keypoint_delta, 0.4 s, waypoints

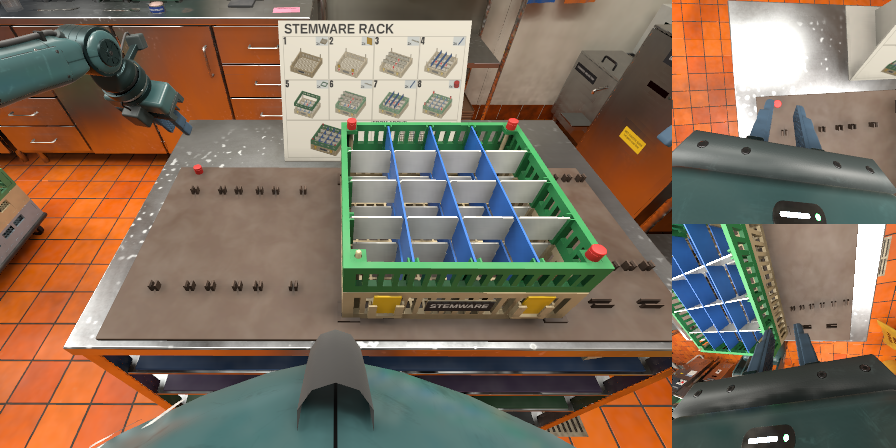R 463 254 380, -34 94 1, 94 34 0, 28. L -319 365 591, 13 87 47, 96 0 -27, 28. Base. Head 0 48. Camera 503, 0 74 67, 100 0 0

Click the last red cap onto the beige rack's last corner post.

R500500500 L498589509500500502500500502 E500500
